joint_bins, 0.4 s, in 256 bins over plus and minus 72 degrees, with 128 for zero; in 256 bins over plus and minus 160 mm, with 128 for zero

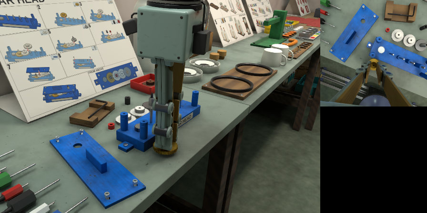R joints -27 61 98 -1 21 11, 745 363 40, 0 0 -100, 28 -96 0, 22. Torso joints 233. Base. Camera 464 774 331, 53 -73 -42, -80 -60 4

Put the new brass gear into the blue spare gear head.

129 122 128 130 135 114 22 128 128 128 128
